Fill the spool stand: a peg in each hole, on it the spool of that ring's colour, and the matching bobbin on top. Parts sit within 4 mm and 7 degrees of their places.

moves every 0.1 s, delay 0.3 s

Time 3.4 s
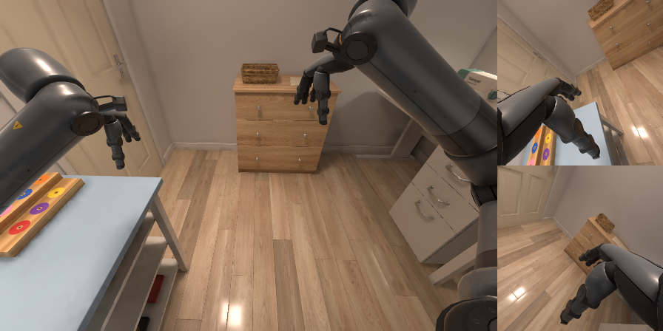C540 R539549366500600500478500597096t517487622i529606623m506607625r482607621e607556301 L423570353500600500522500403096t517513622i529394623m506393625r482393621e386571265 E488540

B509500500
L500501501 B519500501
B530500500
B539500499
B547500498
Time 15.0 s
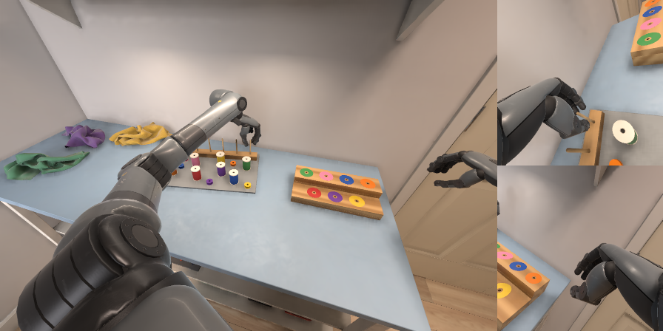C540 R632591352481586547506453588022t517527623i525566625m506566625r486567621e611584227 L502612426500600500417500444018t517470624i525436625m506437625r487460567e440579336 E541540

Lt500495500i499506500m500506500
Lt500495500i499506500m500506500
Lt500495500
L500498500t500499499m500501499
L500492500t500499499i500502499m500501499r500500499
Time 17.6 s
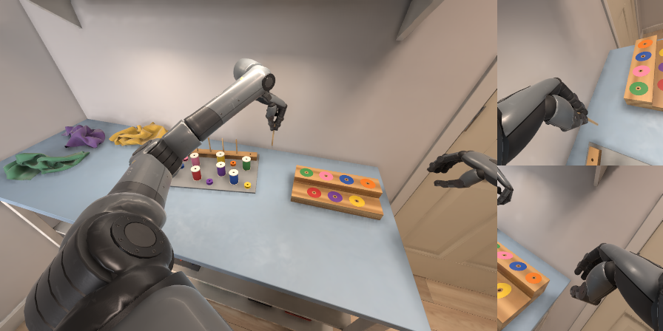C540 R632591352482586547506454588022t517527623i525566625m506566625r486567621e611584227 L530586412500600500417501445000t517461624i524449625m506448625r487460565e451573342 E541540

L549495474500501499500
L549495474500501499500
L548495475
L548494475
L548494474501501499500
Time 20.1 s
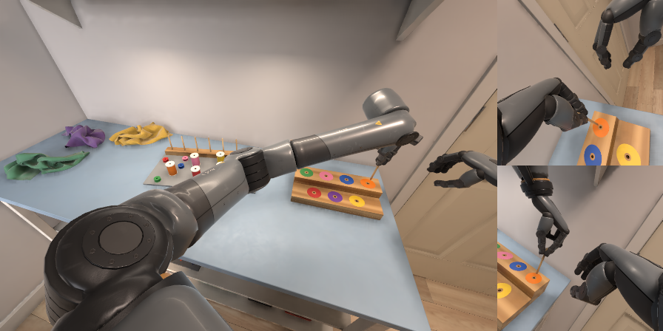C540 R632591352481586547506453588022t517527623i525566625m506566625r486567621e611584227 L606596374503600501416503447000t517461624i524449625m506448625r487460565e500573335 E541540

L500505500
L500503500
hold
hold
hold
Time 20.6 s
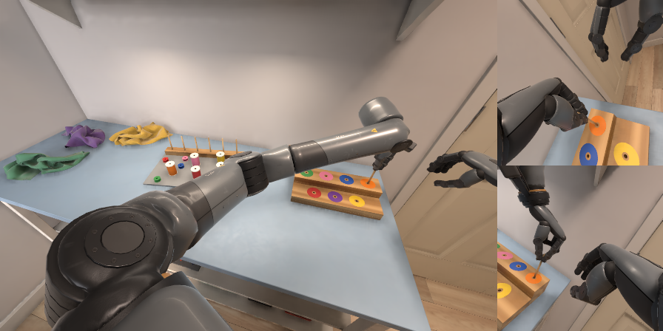C540 R632591352481586547506453588022t517527623i525566625m506566625r486567621e611584227 L605600374503600501416503447000t517461624i524449625m506448625r487460565e500575334 E541540

hold
hold
L499499500
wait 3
L500504500
L499509500
L499509499
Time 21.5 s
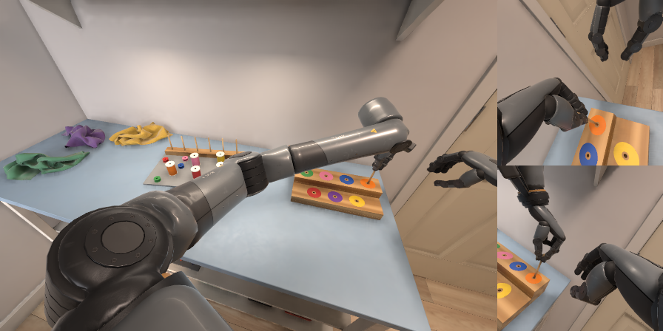C540 R632591352481586547506453588022t517527623i525566625m506566625r486567621e611584227 L605600374503600501416503447000t517461624i524449625m506448625r487460565e500575334 E541540

L499506499
L500504500
L500503500t500498499i500501499m500501499r500500499
Lt500501499i500498500m500498499r500499500
Lt500506500i501490502m500491500r500500501
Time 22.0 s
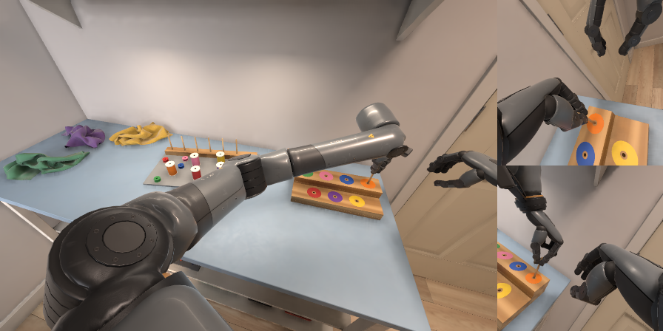C540 R632591352481586547506453588022t517527623i525566625m506566625r486567621e611584227 L605604374503600501416503446000t517461624i524449625m506448625r487460565e499577334 E541540

Lt500510500i501492499m500487500r500500503
Li501488499m500489500
Li501491499m500493500r500500501
Li501494500m500498500
Li500499500
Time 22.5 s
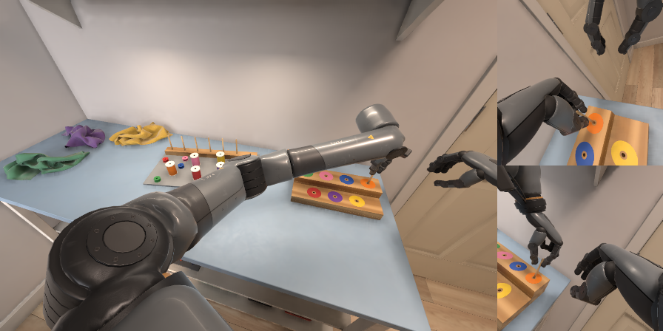C540 R632591352481586547506453588022t517527623i525566625m506566625r486567621e611584227 L605604374503600501416503447015t517469624i525440624m506437625r487460567e499577334 E541540

hold
hold
L500492500
L499482500
L495470502500500501500
L488462505
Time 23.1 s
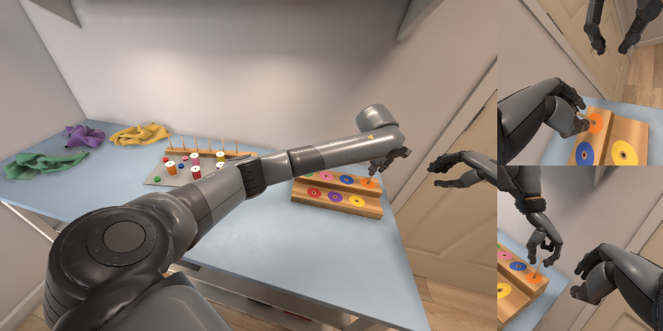C540 R632591352481586547506453588022t517527623i525566625m506566625r486567621e611584227 L605604374503600501416503447020t517471624i525435624m506435625r487460567e499577334 E541540

L474465512
L460475519
L452487523e463501514
L450494524e460502512
L450499523499500501500
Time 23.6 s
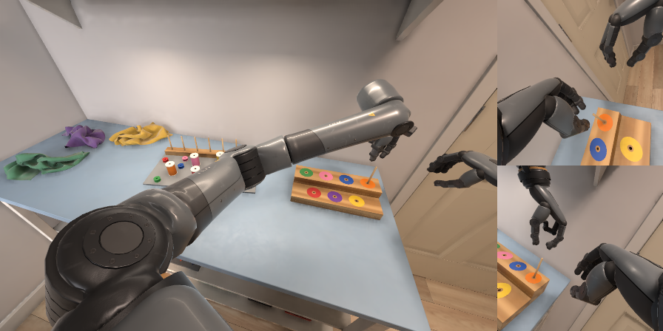C540 R632591352481586547506453588022t517527623i525566625m506566625r486567621e611584227 L594586379502600501416503446020t517471624i525435624m506435625r487460567e492572339 E541540

L450501522
L450502523
L450502523
L450502523
L450502523
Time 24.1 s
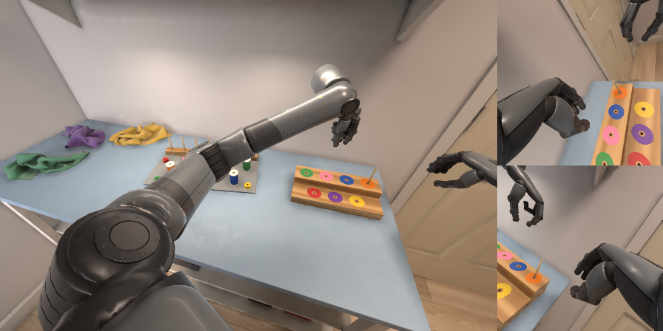C540 R632592352481586547506453588022t517527623i525566625m506566625r486567621e611584227 L570586390502600501416502446020t517471624i525435624m506435625r487460567e471575343 E541540

L450502523500500501500
L450502524
L450503524499500501500
L450503523
L450502523
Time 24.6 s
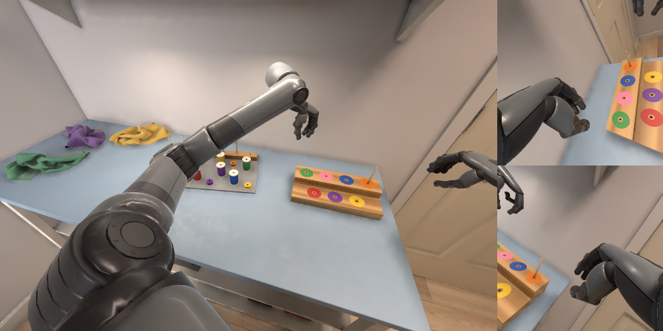C540 R632591352481586547506453588022t517527623i525566625m506566625r486567621e611584227 L539587403502600501415502447020t517471624i525435624m506435625r487460567e452575341 E541540

L451502523500500501500
L450503523
L450505523
L451509523
L453513522500500501500e488494497
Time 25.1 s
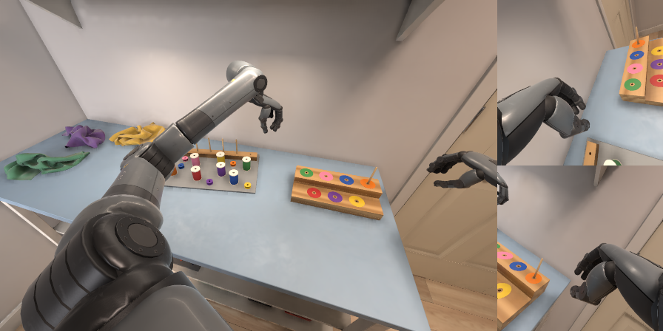C540 R632591352481586547506453588022t517527623i525566625m506566625r486567621e611584227 L515588415501600500415501447020t517471624i525435624m506435625r487460567e440573338 E541540

L459520519
L469526514
L483524508
L494518503
L499510500
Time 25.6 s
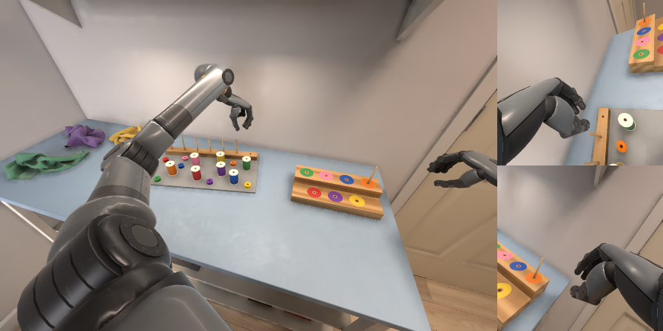C540 R632591352481586547506453588022t517527623i525566625m506566625r486567621e611584227 L490595426500600500415500447020t517471624i525435624m506435625r487460567e434571336 E541540

L500504500
L501501500
hold
hold
L500500499
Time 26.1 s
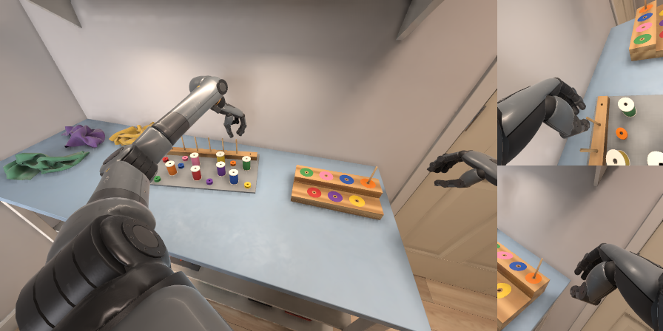C540 R632591352481586547506453588022t517527623i525566625m506566625r486567621e611584227 L487602427500600500415500447020t517471624i525435624m506435625r487460567e434573335 E541540

hold
hold
L500504500
L500509500
L500516500
L500519499
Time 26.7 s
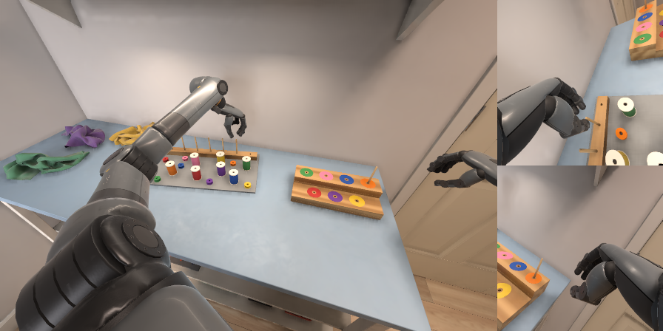C540 R632591352481586547506453588022t517527623i525566625m506566625r486567621e611584227 L487603427500600500415500447020t517471624i525435624m506435625r487460567e434574335 E541540

L500516499
L500511500
L500506500
hold
hold
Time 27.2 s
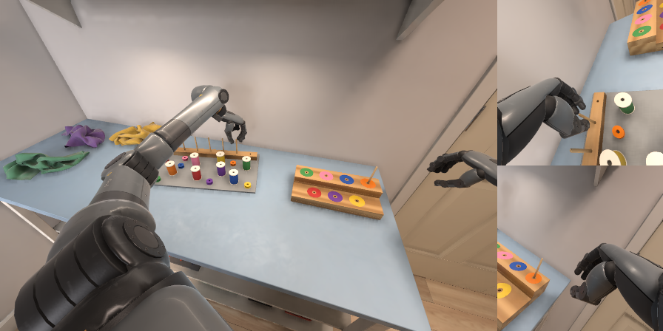C540 R632591352481586547506454588022t517527623i525566625m506566625r486567621e611584227 L487611427500600500415500447020t517471624i525435624m506435625r487460567e434577334 E541540

Lt500495500i500504500m500505500
hold
Lt500495500i500504500m500505500
Lt500495500i500504500m500505500
Lt500495500i500504500m500505500
Lt500495500i500504500m500505500
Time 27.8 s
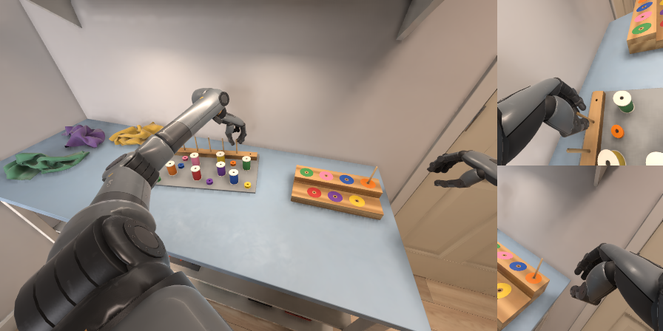C540 R632591352481586547506453588022t517527623i525566625m506566625r486567621e611584227 L487612427500600500415500447012t517467624i525438624m506439625r487460567e434577334 E541540

Lt500495500i500504500m500505500
Lt500495500i500504500m500505500
L500496500i500504500
L500489500t500499499m500501499
L500479500t500498499i500500499m500501499r500500499
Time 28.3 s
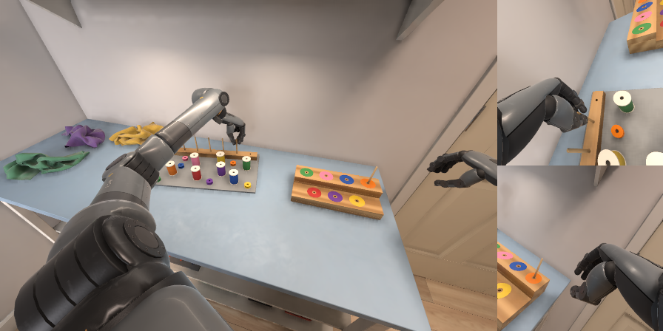C540 R632591352481586547506453588022t517527623i525566625m506566625r486567621e611584227 L487612427500600500415500447000t517460624i524444625m506446625r487460567e434577334 E541540

L500469499r500500498
L500467499
L500474500t500497499i500501500
L500484500r500500499
L500493500
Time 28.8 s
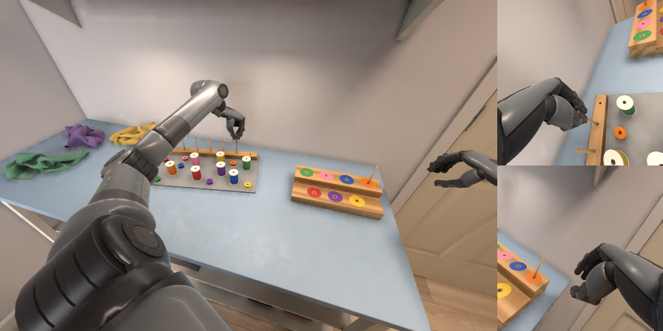C540 R632591352481586547506454588022t517527623i525566625m506566625r486567621e611584227 L487601427500600500415500447000t517459624i524444624m506448624r487460565e434573335 E541540

hold
hold
L501492499
L505484497
L516478490
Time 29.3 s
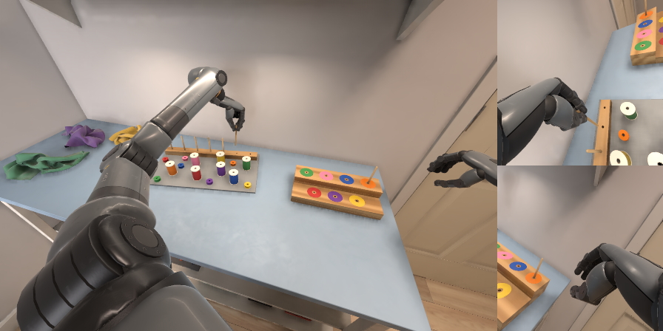C540 R632591352481586547506454588022t517527623i525566625m506566625r486567621e611584227 L487596427500600500415500447000t517458623i524444625m506448624r487460564e434571336 E541540

L527477482
L537482475
L544489471500500499500
L546497470e503504500
L546500469
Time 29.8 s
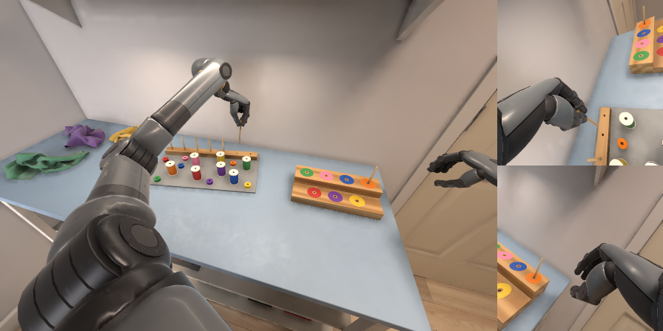C540 R632591352481586547506454588022t517527623i525566625m506566625r486567621e611584227 L496586422500600500415500447000t517458623i524444625m506448624r487460564e435569337 E541540

L545501469500500499500
L546502469
L546503470
L546503470500500499500
L546503470
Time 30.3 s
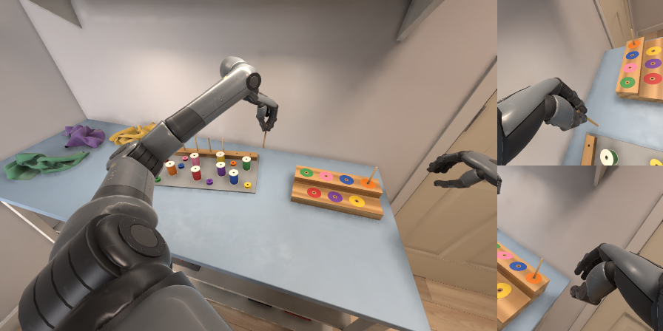C540 R632591352481586547506454588022t517527623i525566625m506566625r486567621e611584227 L521585405501600500416501447000t517458623i524444625m506448624r487460564e439573338 E541540

L546502470500500499500
L546502470
L545503469500500499500
L545503469
L546503470500500499500
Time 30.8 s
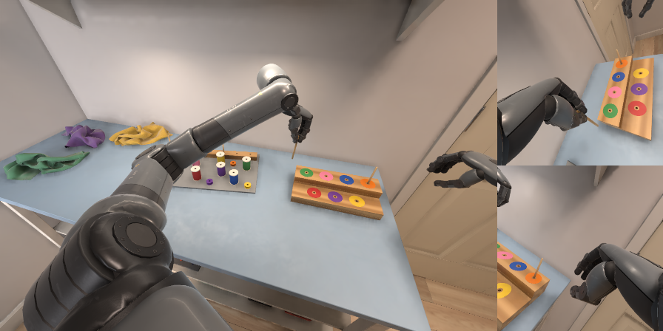C540 R632591352482586547506454588022t517527623i525566625m506566625r486567621e611584227 L549587388502600500416502446000t517458623i524444625m506448624r487460564e452576341 E541540

L546504470
L545506470500500498500
L544509471
L543513472
L537520475
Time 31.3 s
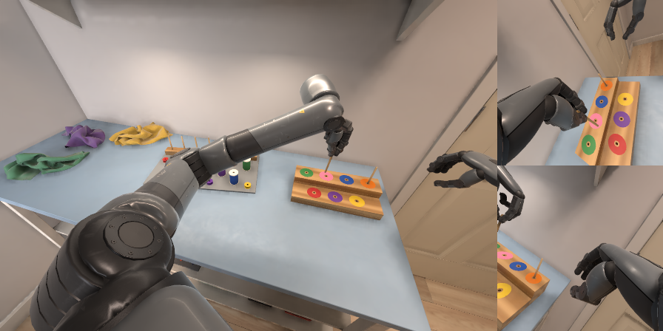C540 R632591352482586547506454588022t517527623i525566625m506566625r486567621e611584227 L574589371503600500416503446000t517458623i524444625m506448624r487460564e471579341 E541540

L528526481
L515524489
L505518496
L500511499
L499505500
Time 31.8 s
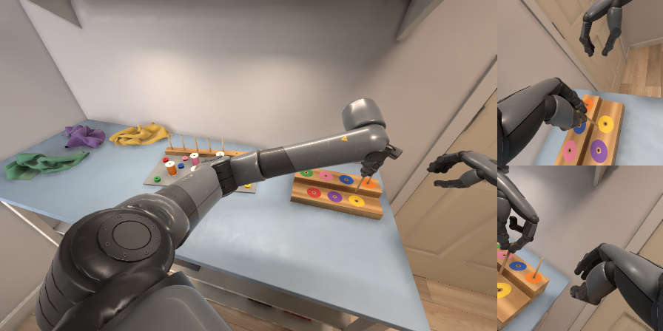C540 R632591352481586547506454588022t517527623i525566625m506566625r486567621e611584227 L591599360503600500416503446000t517458623i524444625m506448624r487460564e484583337 E541540

hold
hold
hold
L499501500501500498500
L499504500502500497500
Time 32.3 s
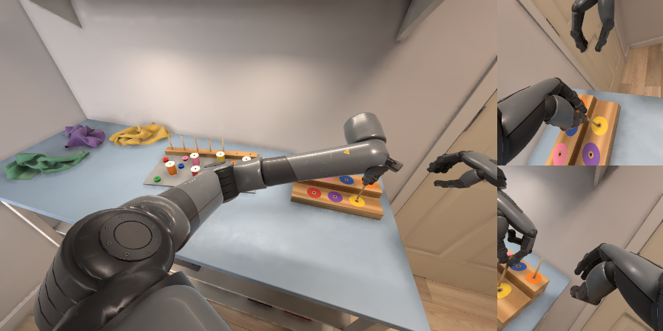C540 R632591352481586547506453588022t517527623i525566625m506566625r486567621e611584227 L592603360504600500416503446000t517458623i524444625m506448624r487460564e483584337 E541540

L499506499502500497500
L500506499502500497500
L500506499
L500506500
L500505500
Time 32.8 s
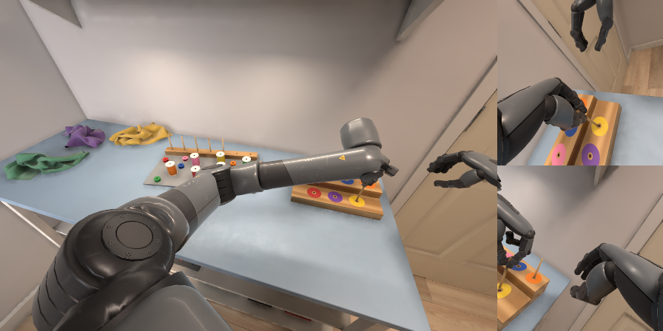C540 R632591352481586547506453588022t517527623i525566625m506566625r486567621e611584227 L592605360508600503416509447000t517458623i524444625m506448624r487460564e481587336 E541540

hold
L500501499
hold
hold
hold
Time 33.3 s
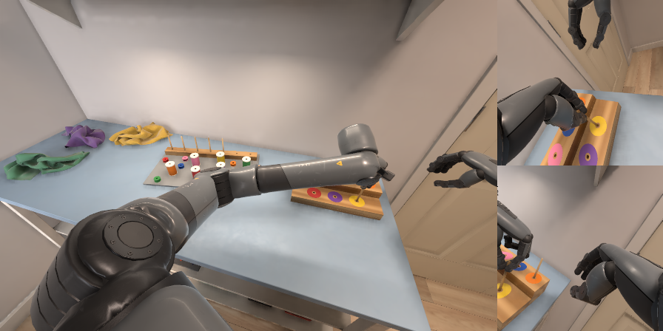C540 R632591352481586547506453588022t517527623i525566625m506566625r486567621e611584227 L592607360509600504416509447000t517458623i524444625m506448624r487460564e480588336 E541540

L500504500
L500508500e497500501
L500509499
L500507499
L500504499
L500502500
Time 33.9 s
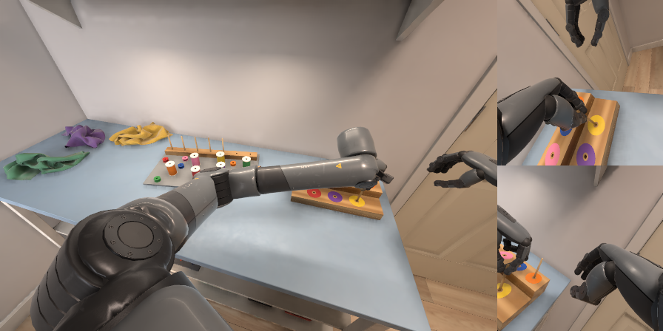C540 R632591352481586547506454588022t517527623i525566625m506566625r486567621e611584227 L592610359509600504416509447000t517458623i524444625m506448624r487460564e480588336 E541540

Lt500502500i500499500m500497500
Lt500508500i501494500m500491500r500500502
Lt500512500i501491500m500488500
Lt500511500i501492500m500489500r500500502
hold
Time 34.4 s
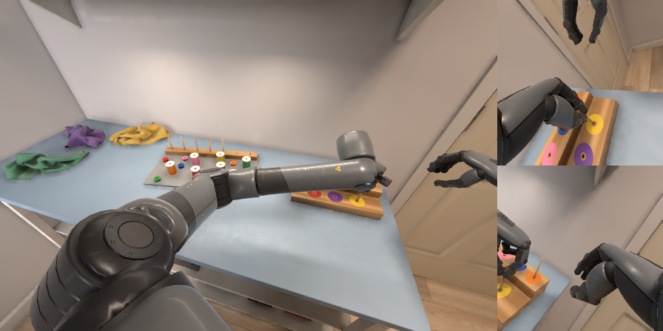C540 R632591352481586547506453588022t517527623i525566625m506566625r486567621e611584227 L592611359509600504416509447000t517461623i524442625m506445624r487460565e479589335 E541540

hold
Lm500500501
hold
Lm500501500
hold
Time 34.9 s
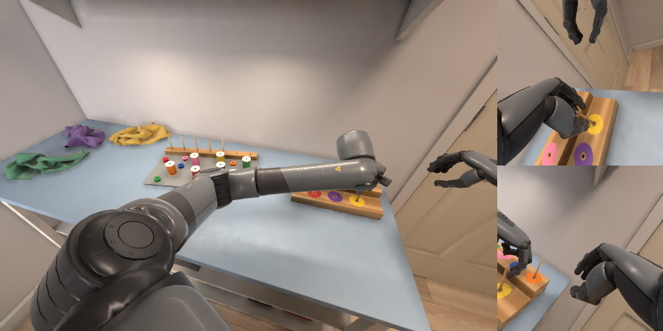C540 R632591352481586547506453588022t517527623i525566625m506566625r486567621e611584227 L592611359509600504416509447021t517471623i525434625m506434624r487460566e479589335 E541540

Li500501500
hold
L499499500
L499493500
L499484500
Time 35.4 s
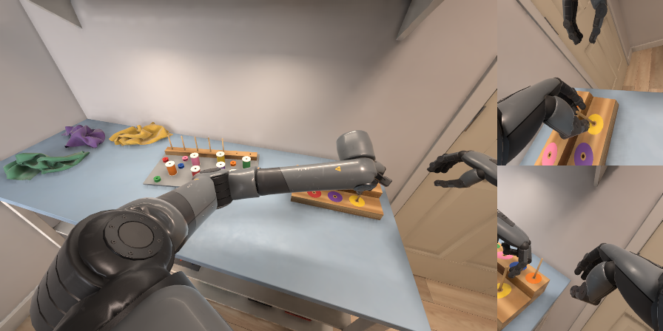C540 R632591352481586547506453588022t517527623i525566625m506566625r486567621e611584227 L592611359509600504416509447020t517471623i525435625m506435624r487460566e479589335 E541540

L497470502
L491461505
L478464513
L465473521
L457483526500499501500
